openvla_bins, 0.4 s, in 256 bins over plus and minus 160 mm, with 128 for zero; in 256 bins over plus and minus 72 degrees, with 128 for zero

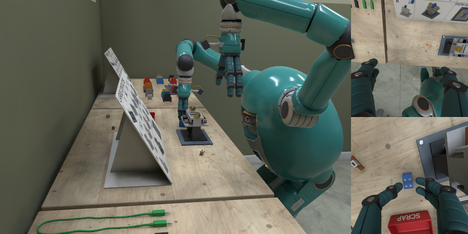R 35 -6 1243, -3 94 33, -12 32 -94, 27, tips 0 -23 146, 12 21 146, -12 21 146. L 146 -91 811, -3 95 32, -14 -32 94, 126, tips 0 75 145, 12 -74 147, -12 -74 147. Base. Camera 443, 3 -95 -32

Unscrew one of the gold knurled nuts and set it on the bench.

135 93 94 127 198 152 61 128 127 128 128 129 128 128 129 128 128 128 128 128 128 128 255 128 128 128 128 128 128 128 128 128 128 128 128
